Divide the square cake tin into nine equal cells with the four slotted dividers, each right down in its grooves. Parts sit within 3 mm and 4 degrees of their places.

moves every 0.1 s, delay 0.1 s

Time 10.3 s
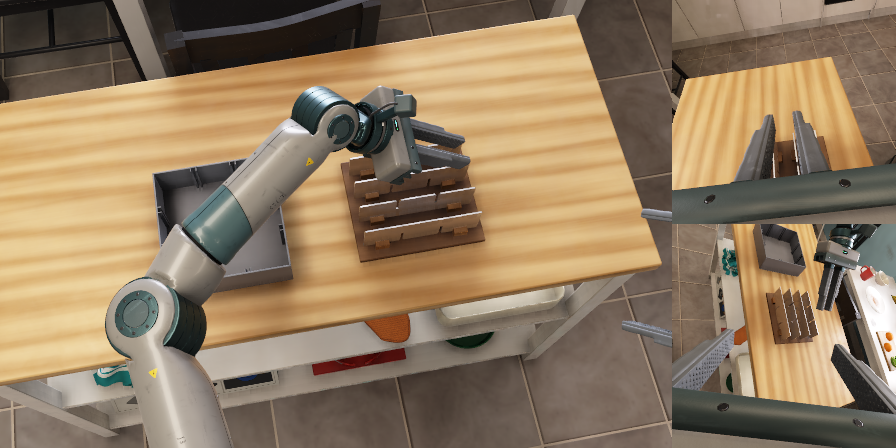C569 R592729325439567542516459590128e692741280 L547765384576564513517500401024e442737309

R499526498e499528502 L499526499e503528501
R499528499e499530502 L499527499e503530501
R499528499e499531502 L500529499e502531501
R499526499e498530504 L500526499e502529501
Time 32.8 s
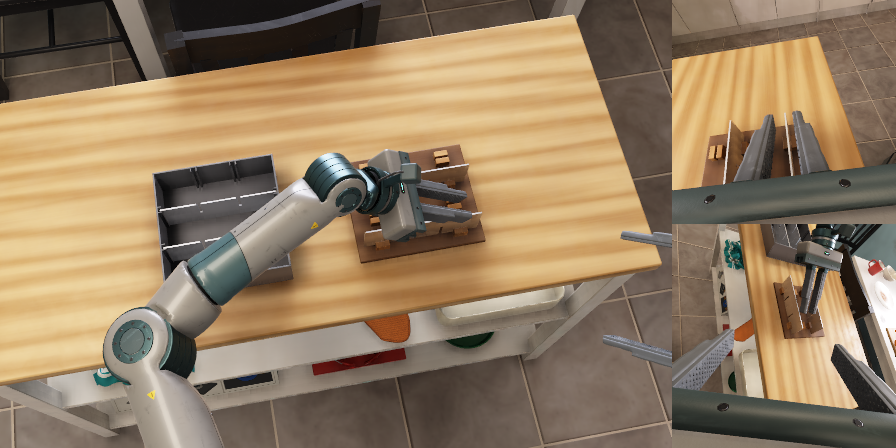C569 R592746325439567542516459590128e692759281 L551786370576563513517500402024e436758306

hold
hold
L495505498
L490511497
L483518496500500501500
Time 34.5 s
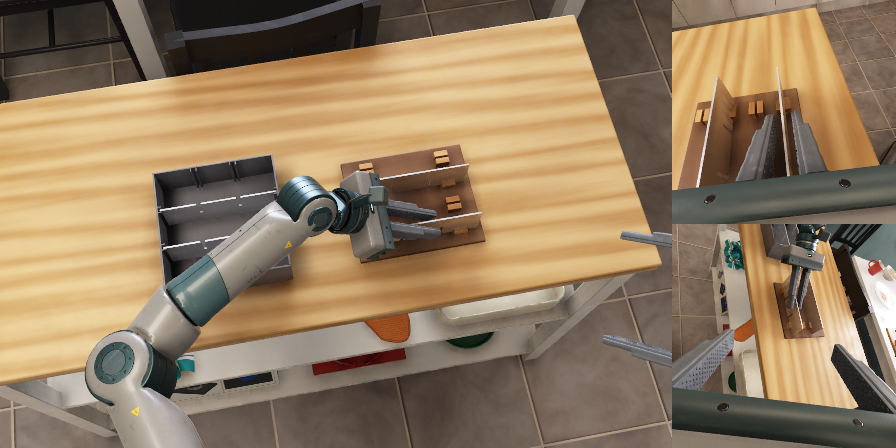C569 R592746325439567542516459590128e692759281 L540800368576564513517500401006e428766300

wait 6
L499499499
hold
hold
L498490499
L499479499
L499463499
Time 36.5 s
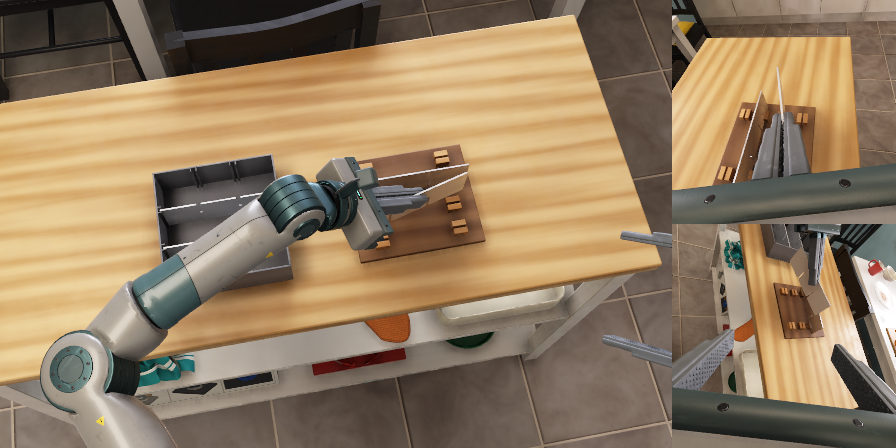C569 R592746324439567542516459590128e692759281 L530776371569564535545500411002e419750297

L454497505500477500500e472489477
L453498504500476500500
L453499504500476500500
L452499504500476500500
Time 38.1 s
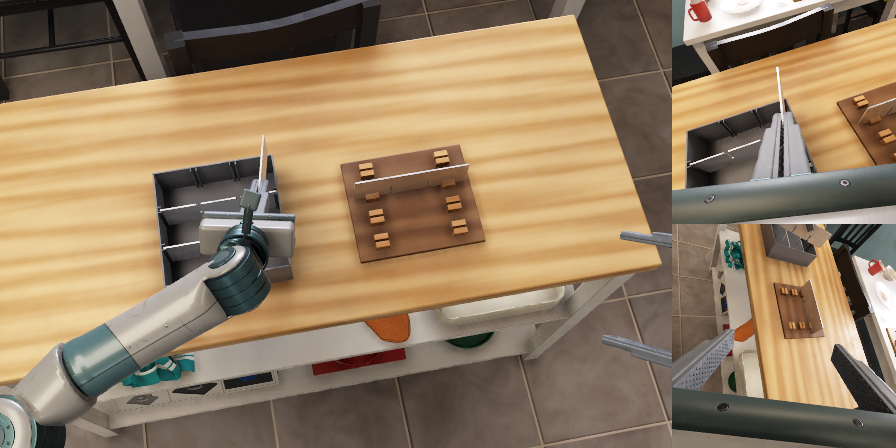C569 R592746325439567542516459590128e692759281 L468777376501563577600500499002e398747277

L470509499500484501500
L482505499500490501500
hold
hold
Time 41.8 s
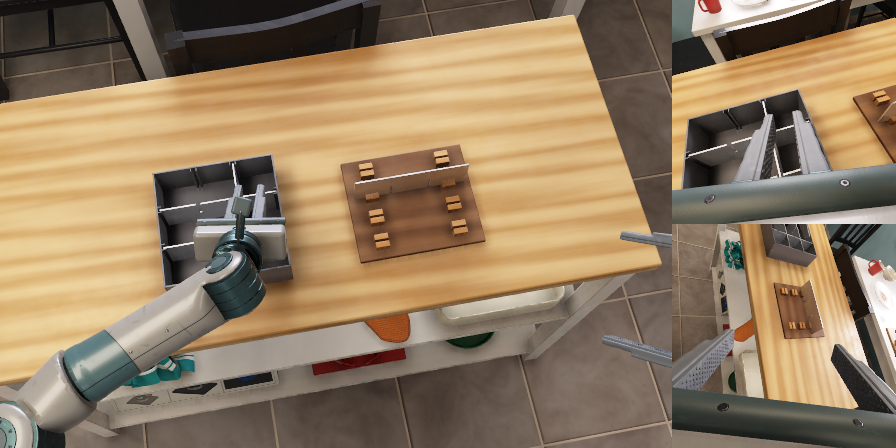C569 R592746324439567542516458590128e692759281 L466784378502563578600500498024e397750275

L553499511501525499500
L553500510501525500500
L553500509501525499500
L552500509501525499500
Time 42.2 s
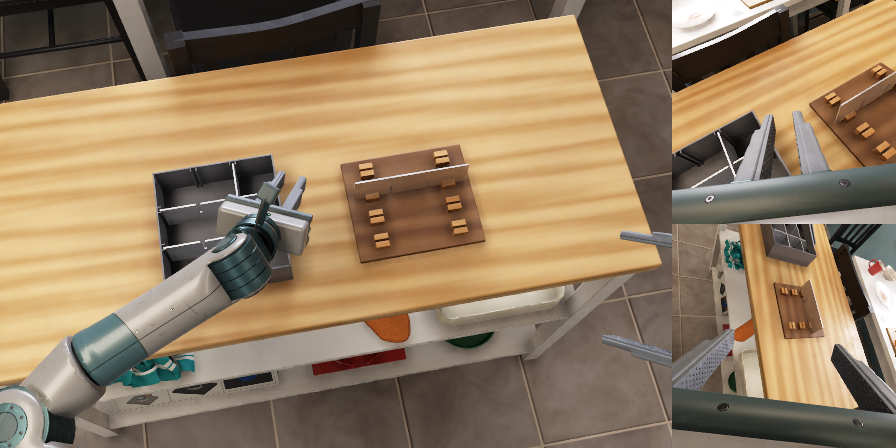C569 R592746325439567542516459590128e692759281 L484784382524563574595499469024e401750280

L552501509501525499500e518497520
L551501508501525499500
L551500508501525499500
L551500508501525499500
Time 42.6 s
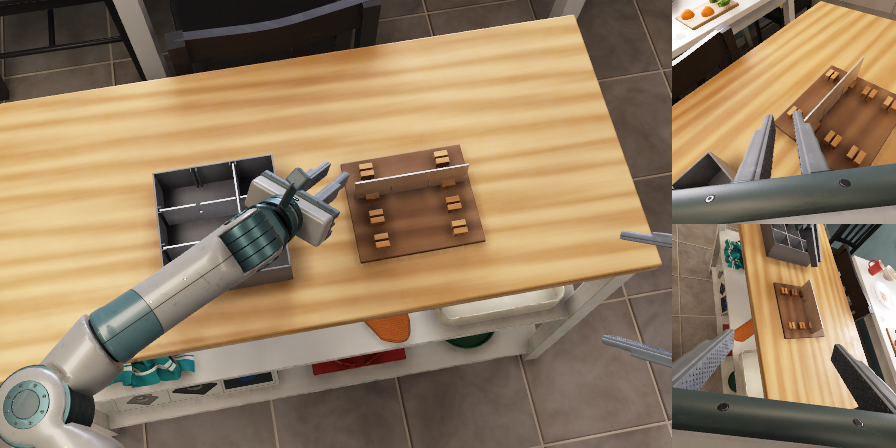C569 R592746325439567542516458590128e692759281 L501784385545562564583499444024e407749286

L551500507501525500500
L551501507501525500500
L551501507501525500500
L550501507501525499500
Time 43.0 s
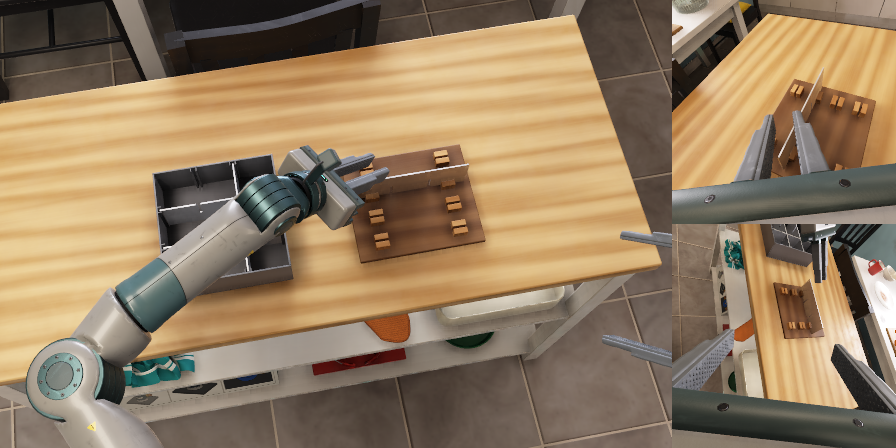C569 R592746325439567542516458590128e692759281 L518785388561562549563499422024e417750295

L550501506501525499500
L549500506501525499500
L548500505501524499500
L540500504501521499500
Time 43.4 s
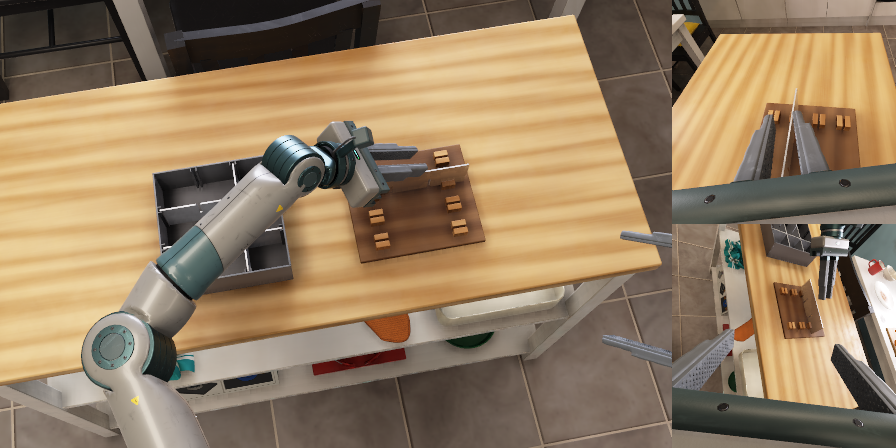C569 R592746325439567542516458590128e692759281 L535786391573561530538499408024e433754305

L531500502501516499500
L518500500
L508499499501504500500
hold
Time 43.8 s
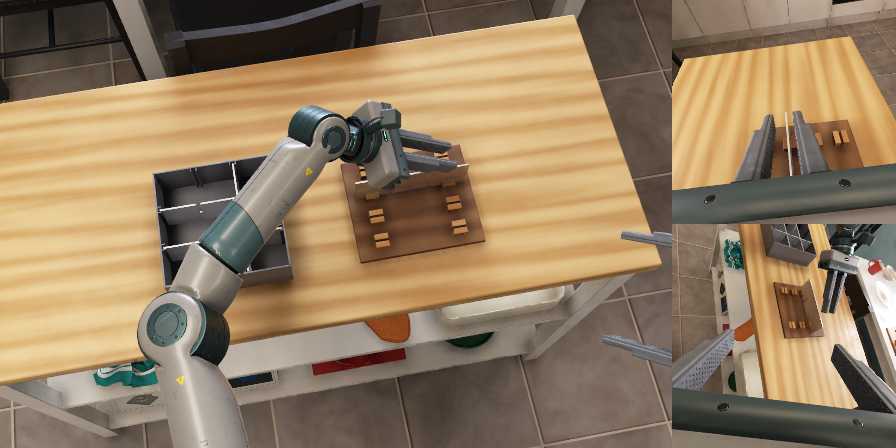C569 R592746325439567542516459590128e692759281 L547786393578560514519499402024e448756311

hold
hold
L500499499500500500500
hold
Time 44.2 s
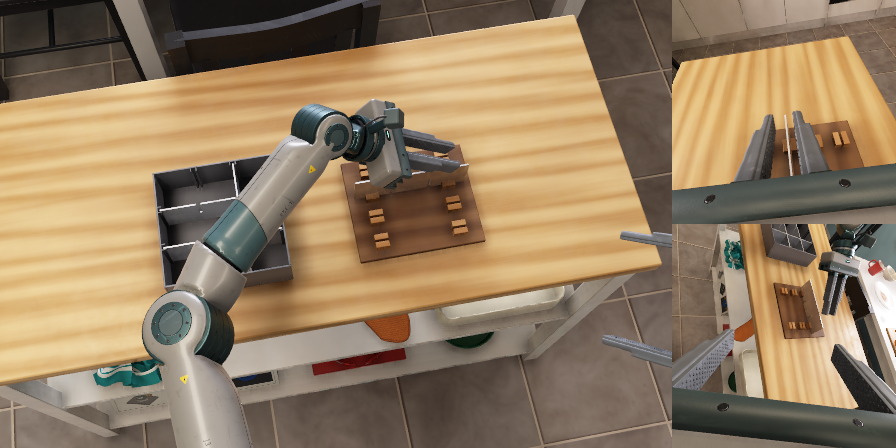C569 R592746325439567542516458590128e691759281 L547786393578561514518500402024e449756312

hold
L494504498
L490510497
L484518496
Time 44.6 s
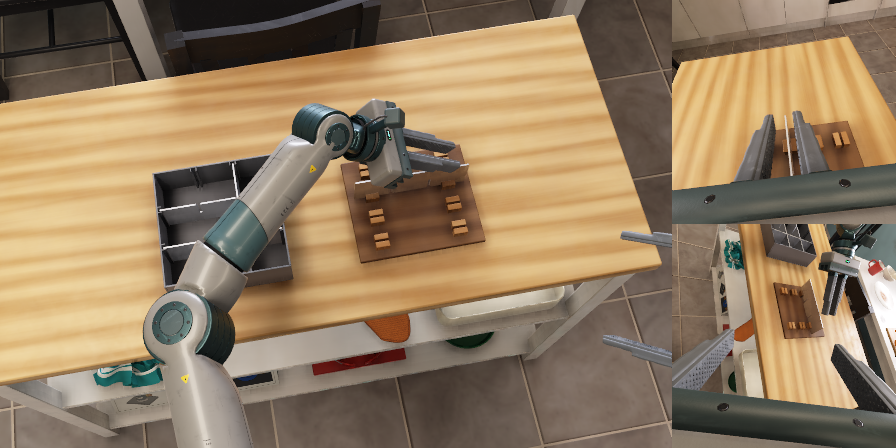C569 R592746325439567542516459590128e692759281 L547786393578561514518500402024e449756312

L480522495
L477525495500500501500
L478525495
L482521495
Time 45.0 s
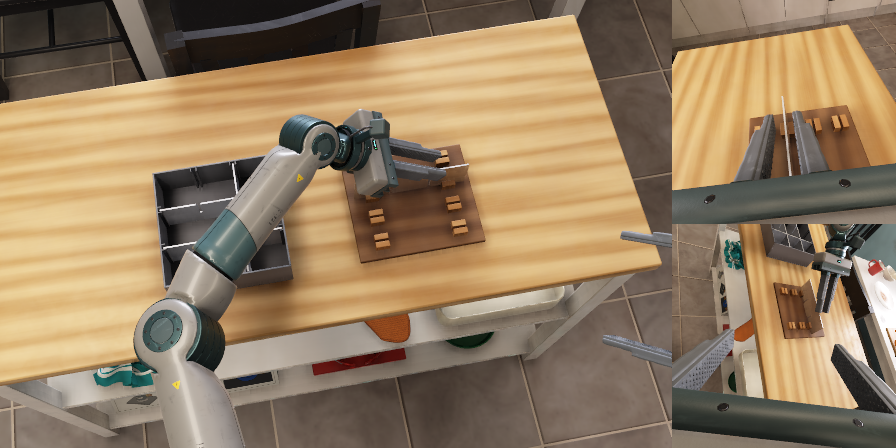C569 R592746325439567542516459590128e691759281 L541793392578561514518500402024e444761309

L486516496
L491509497
hold
hold
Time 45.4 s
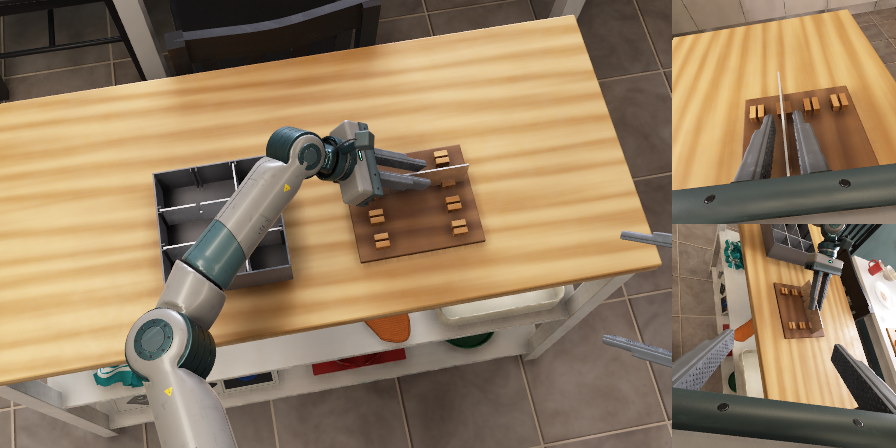C569 R592746325439567542516459590128e692759281 L536800391578561514518500402024e441764307

hold
L499499499500500500476
hold
hold
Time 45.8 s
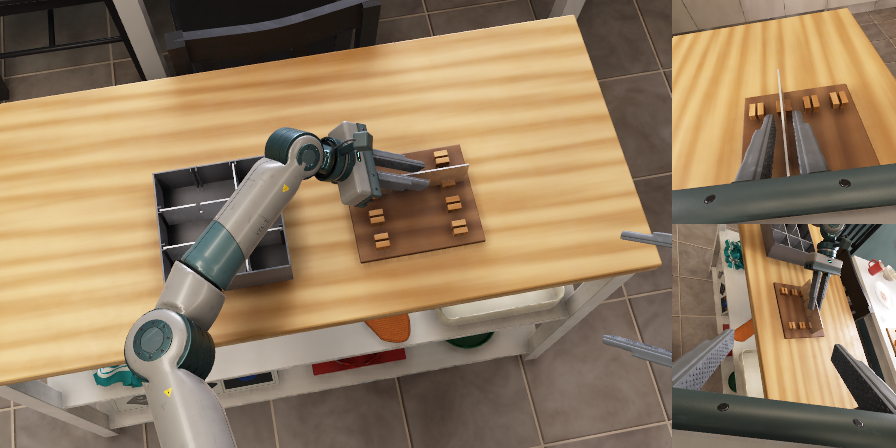C569 R592746325439567542516459590128e692759281 L536800391578561514518500402009e441764307

hold
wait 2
L499490499
L499479499
L499462499
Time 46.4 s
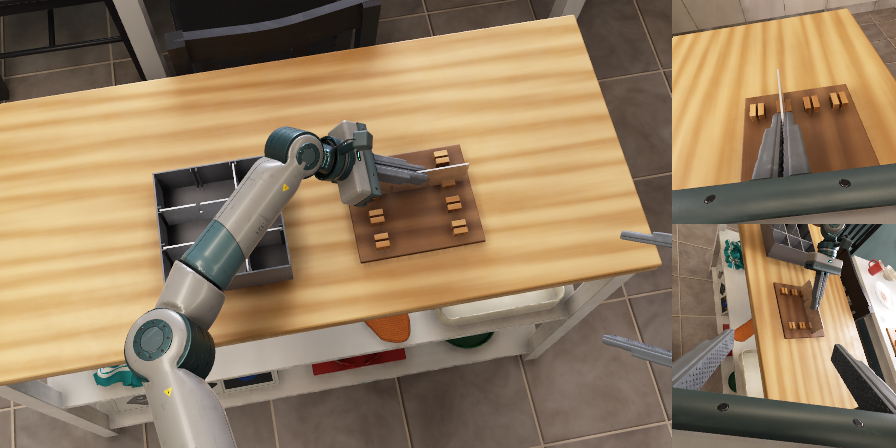C569 R592746325439567542516459590128e692759281 L536799391578561514518500402002e441764307

L498451498500499500500
L494446498500493500500
L488448499500486499500
L475459498501480499500e462472484
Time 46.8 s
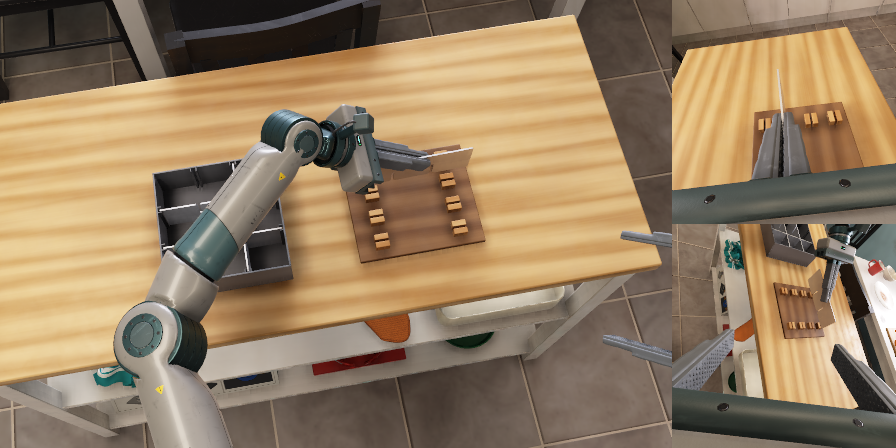C569 R592746325439567542516459590128e692759281 L535784391577562517522500402002e440757308

L464471495500478499500e454477476
L454482492500477499500
L450491490500477499500
L448497490500477500500
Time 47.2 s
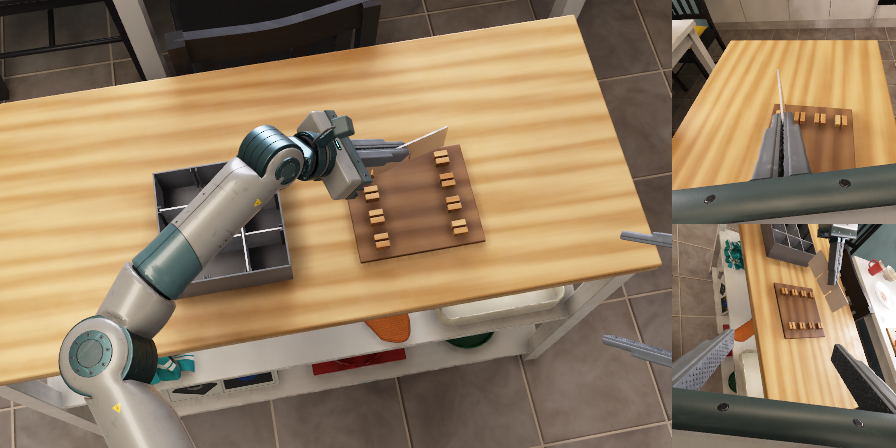C569 R592746324439567542516459590128e692759281 L524775390570561536546500411002e425748301

L447498490500477500500
L447498490500477500500
L446498489500476500500
L446498489500476500500
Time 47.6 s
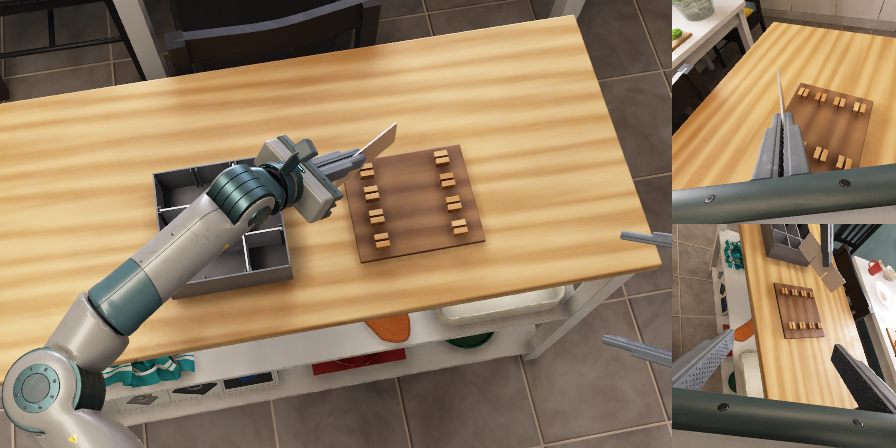C569 R592746325439567542516459590128e692759281 L506774387558561554568500427002e410744290

L446499489500476500500
L446499489500476499500e476498473
L446499489500476499500e479499475
L445499489500476500500e481499476
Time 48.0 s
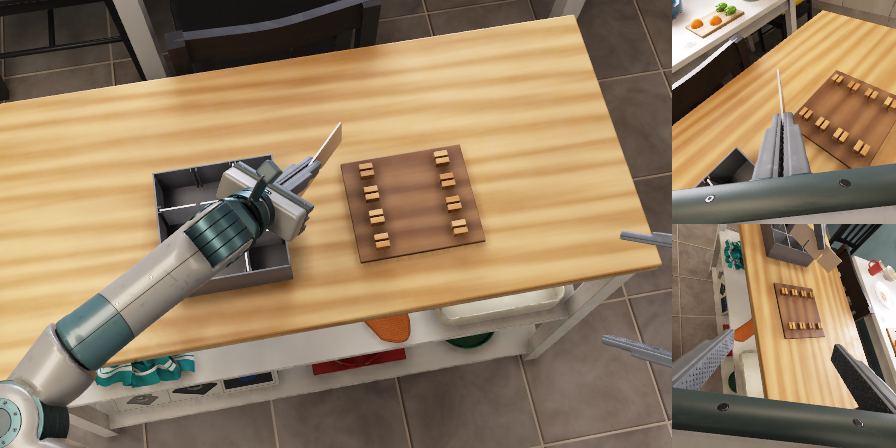C569 R592746325439567542516459590128e692759281 L488774384541561568585500448002e401742280

L445499488500476500500e484500479
L445499488500476500500e485501480
L445500488500476500500e487501481
L445502487500476500500e488501483
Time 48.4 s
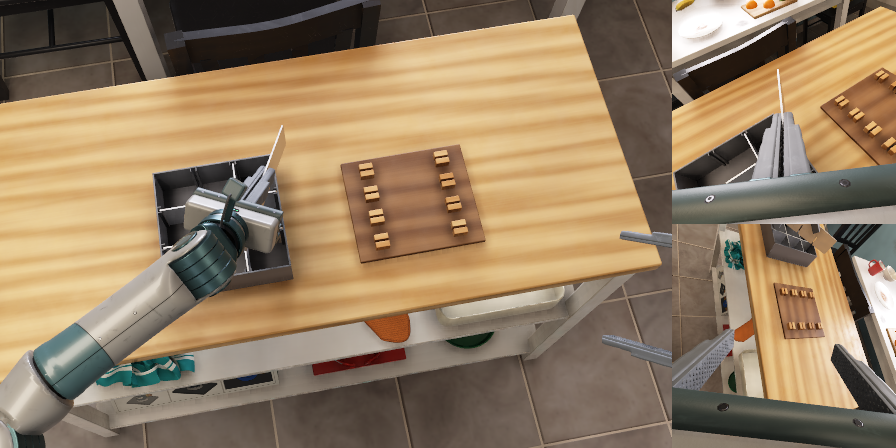C569 R592746325439567542516459590128e692759281 L470774380521561576596500473002e394742272

L445504487500476500500
L446507487500476500500
L450511487500477501500
L458512489500481501500
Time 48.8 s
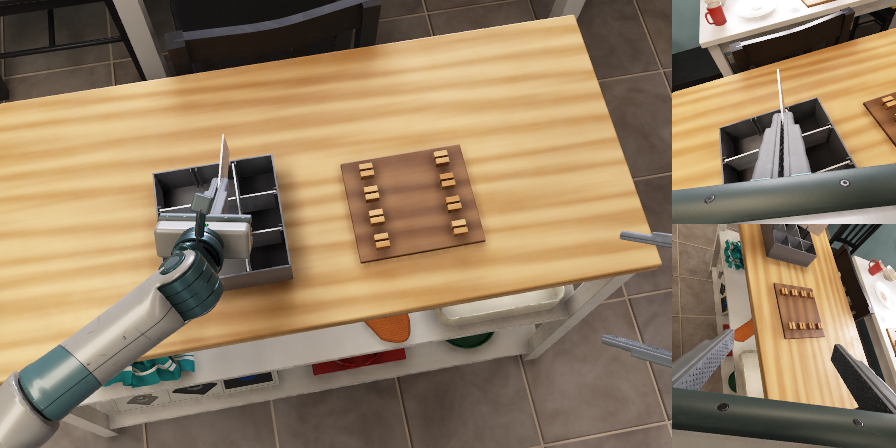C569 R592746324439567542516459590128e692759281 L452776376500561579600499500002e390743265

L470510492500486501500
L482505495500491500500
hold
L497500498
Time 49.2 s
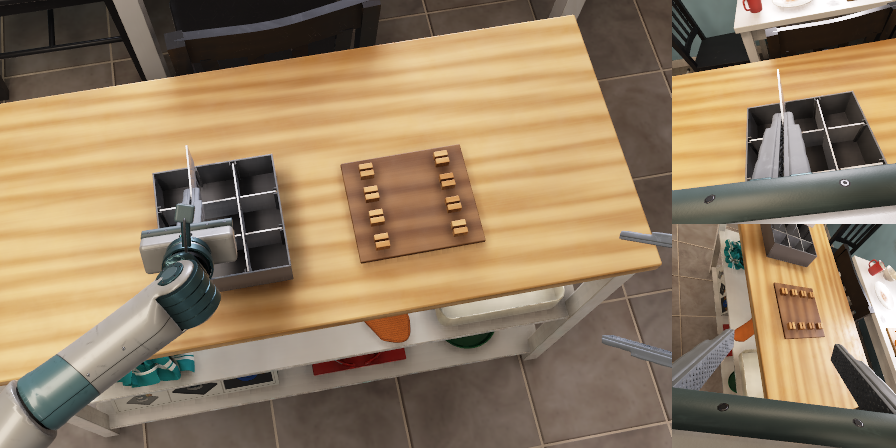C569 R592746325439567542516459590128e692759281 L442780374487561578599500516002e389745263

hold
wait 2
L500504498
L501509498
L501512498
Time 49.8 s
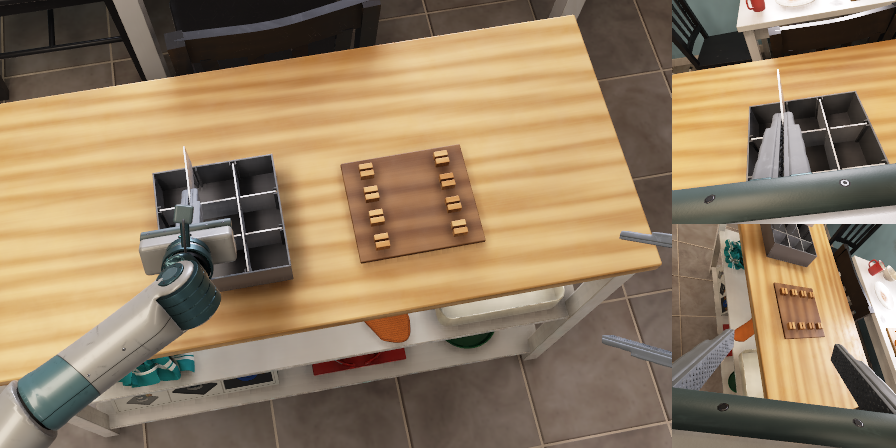C569 R592746325439567542516459590128e692759281 L442780374487561578599500517002e389746263

L501512499
L500511499e501504501
L500512499e501504501
L500517499e501505501
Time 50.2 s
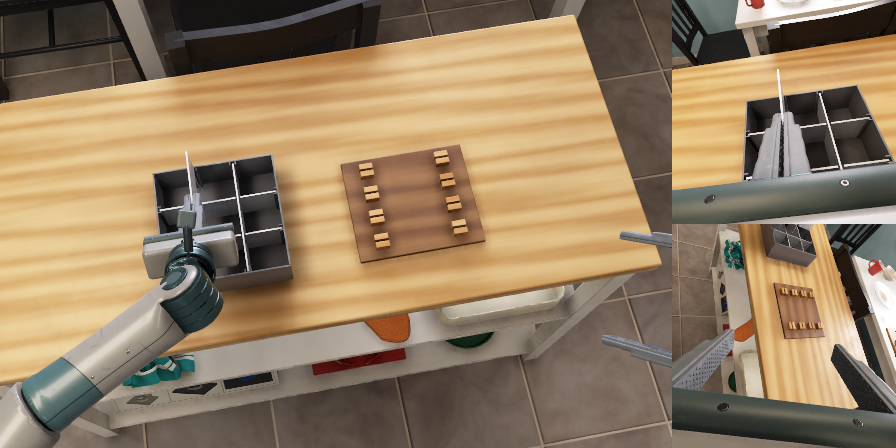C569 R592746325439567542516459590128e692759281 L442785374487561578599500517002e389748263

L500523499
L500527499
L500529499
L500527499
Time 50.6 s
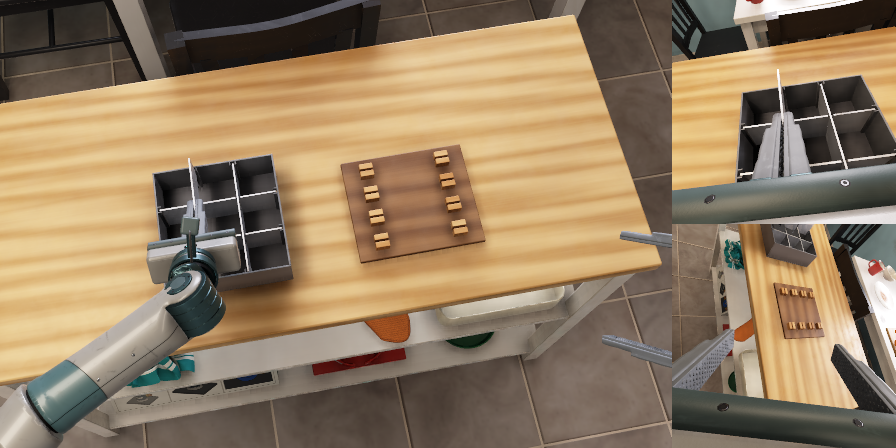C569 R592746325439567542516458590128e692759281 L442792374487561578599500517002e389750263

L500523498
L500517498
L500512499
L500506499
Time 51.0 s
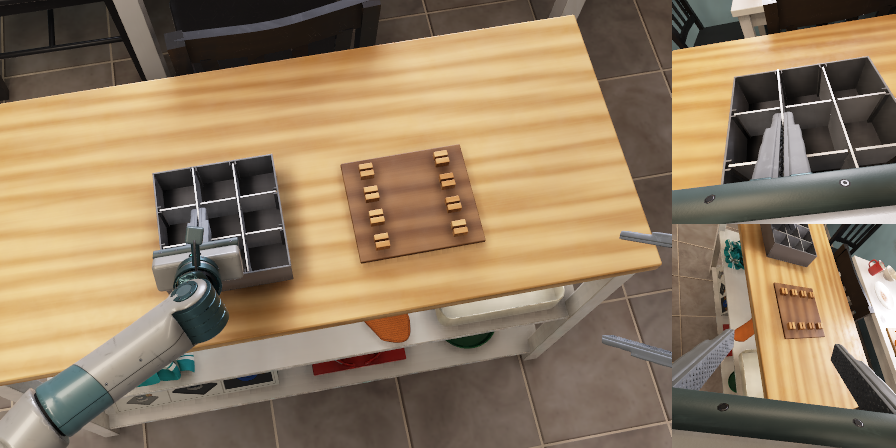C569 R592746325439567542516459590128e692759281 L442800374487561578599500517002e389754262

hold
hold
L500501499500500500522
hold
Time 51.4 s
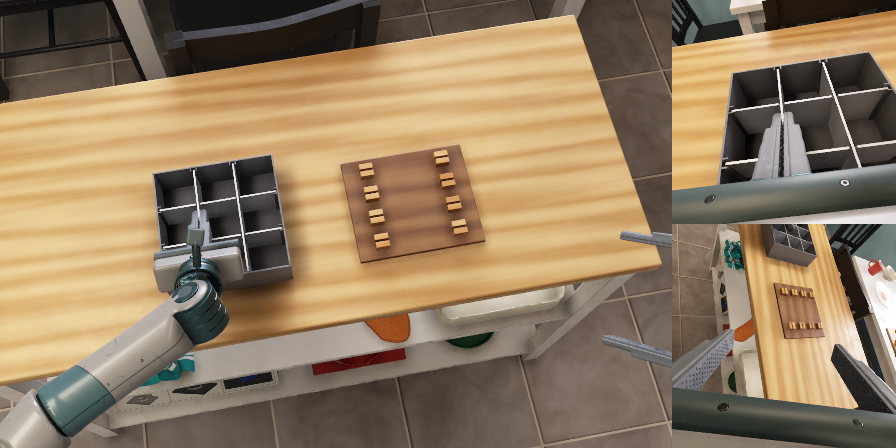C569 R592746324439567542516458590128e692759281 L442801374487561578599500517002e389755262

hold
hold
L500497499
L500488499
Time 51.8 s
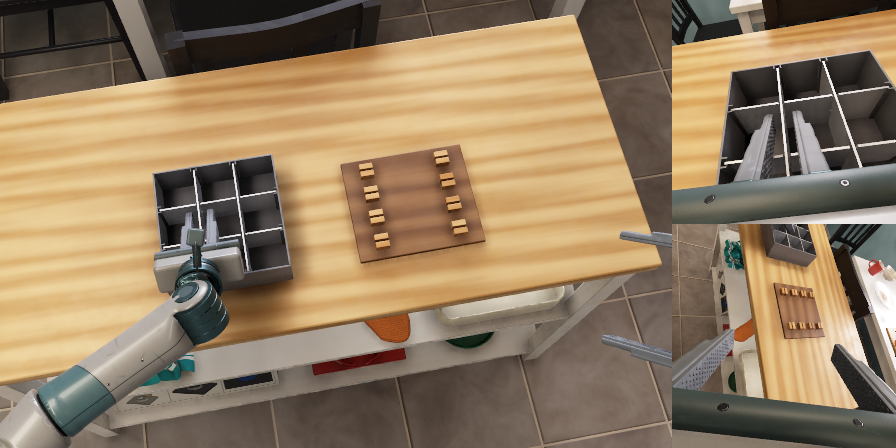C569 R592746325439567542516459590128e692759281 L442802374487561578599500517024e390755262

L500477499e500489502
L501459496e499479502
L501445493e498475500
L502436485e496470497
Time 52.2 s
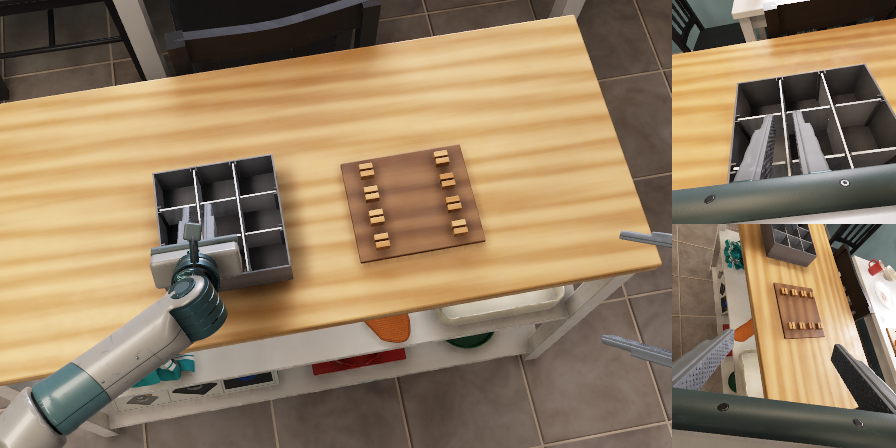C569 R592746325439567542516458590128e692759281 L442794373487561578599500517024e389752262

Re498500502 L503434478500500500528
L505438473
L505442473500500500540
L504455477500500500528
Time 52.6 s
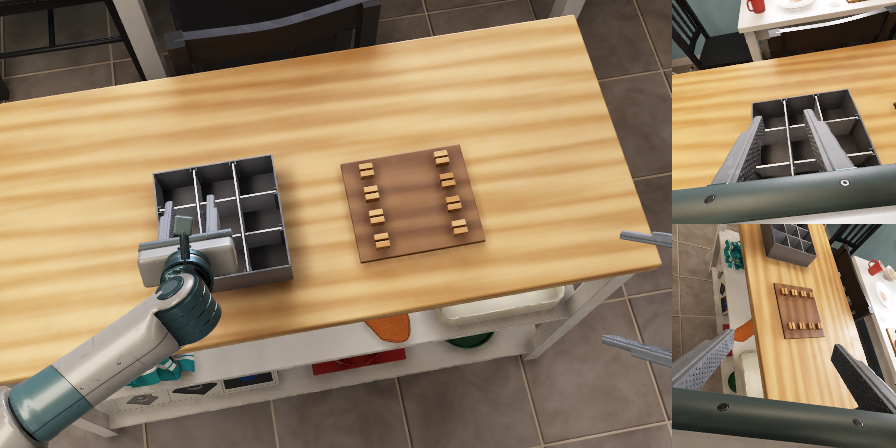C569 R592745325439567542516458590128e691759281 L443772367487561578599500517064e387742260

L502467483
L501481490
hold
hold
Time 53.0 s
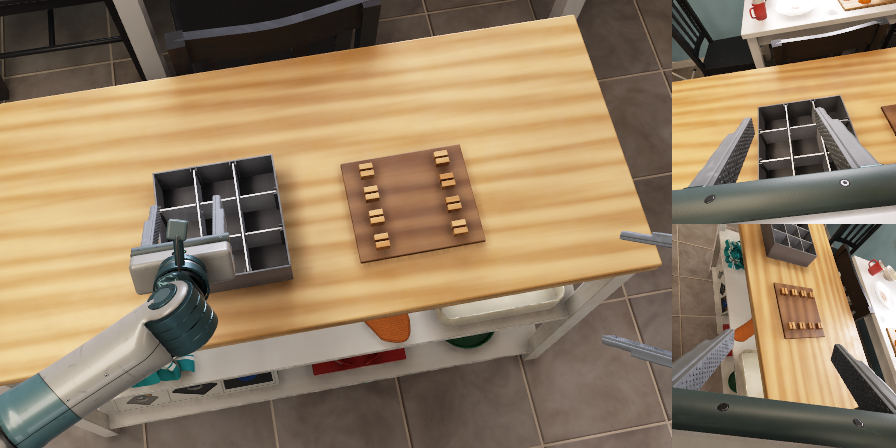C569 R592746324439567542516459590128e692759281 L444762361487561578599500517080e387737258

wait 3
L501499499
hold
hold
L501499499
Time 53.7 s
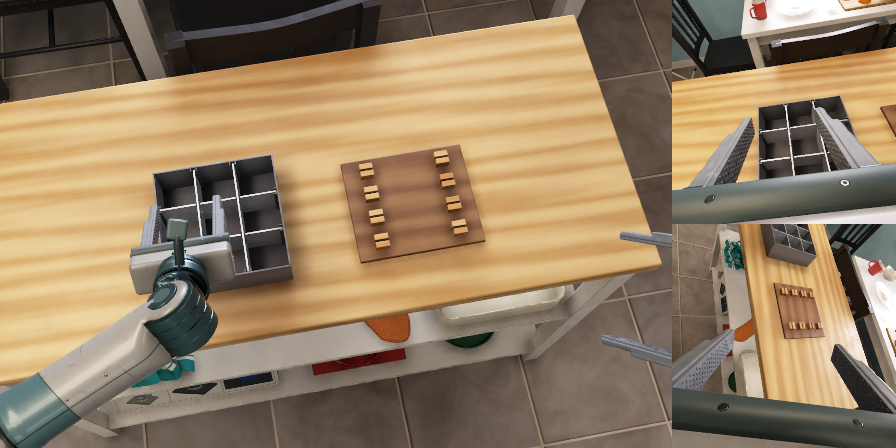C569 R592746325439567542516458590128e692759281 L444762361487561578599500517080e387736258

hold
hold
hold
hold
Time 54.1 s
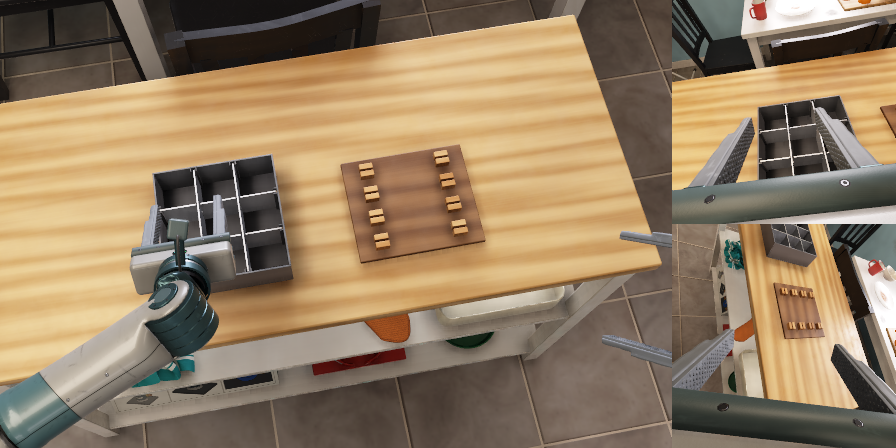C569 R592746325439567542516458590128e692759281 L444762361487561578599500517080e387736258

hold
hold
hold
hold
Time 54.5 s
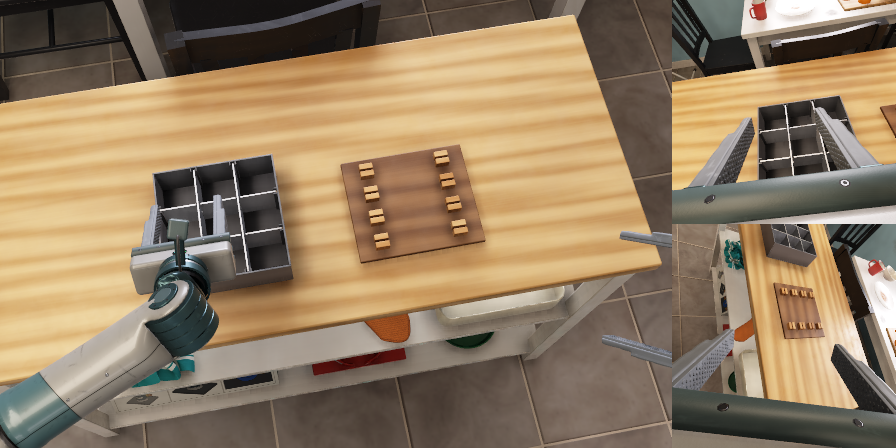C569 R592746325439567542516458590128e692759281 L444762361487561578599500517080e387736258

done
